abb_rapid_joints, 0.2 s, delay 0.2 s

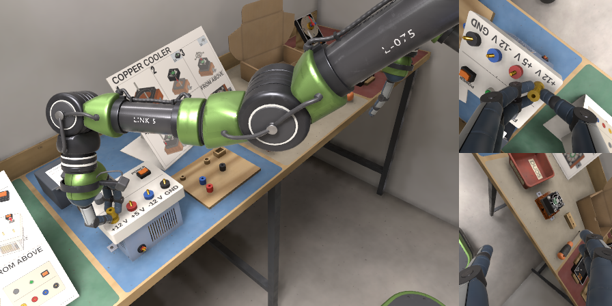R joints -14 -3 117 20 -113 31, 491 -79 172, 57 14 -81, 80 -30 51, 126, tips 0 -75 146, 12 74 147, -12 74 147. L joints 43 42 49 -26 -90 -93, 526 662 144, 15 -18 -97, -63 74 -23, 6, tips 0 14 145, 12 -10 147, -12 -9 146. Torso joints 781. Base. Camera -64 722 703, 66 -41 -63, -57 -82 -7
T_ROB_R: MoveAbsJ [-14.3,-2.8,116.6,19.9,-112.5,31.3], vmax, fine, tool0;
T_ROB_R: g_MoveTo 126.1;
T_ROB_R: Set_thumb [0.0,-74.9,145.6];
T_ROB_R: Set_index [11.5,73.7,146.7];
T_ROB_R: Set_middle [-11.5,73.7,146.7];
T_ROB_L: MoveAbsJ [43.2,42.5,48.6,-26.5,-89.7,-93.3], vmax, fine, tool0;
T_ROB_L: g_MoveTo 6.3;
T_ROB_L: Set_thumb [0.0,13.9,144.6];
T_ROB_L: Set_index [11.5,-10.3,146.5];
T_ROB_L: Set_middle [-11.5,-8.8,146.0];
Set_torso [781.0];
Set_base [0.0,0.0,0.0];

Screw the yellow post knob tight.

T_ROB_R: MoveAbsJ [-14.3,-2.8,116.6,20.0,-112.5,31.2], vmax, fine, tool0;
T_ROB_R: Set_index [11.5,73.6,146.8];
T_ROB_R: Set_middle [-11.5,73.6,146.8];
T_ROB_L: MoveAbsJ [43.9,39.1,54.8,-11.9,-69.7,-152.8], vmax, fine, tool0;
T_ROB_L: g_MoveTo 0.0;
T_ROB_L: Set_thumb [0.0,2.1,139.6];
T_ROB_L: Set_index [11.5,-1.5,142.9];
T_ROB_L: Set_middle [-11.5,-0.1,142.2];
Set_base [-0.1,-0.1,0.0];
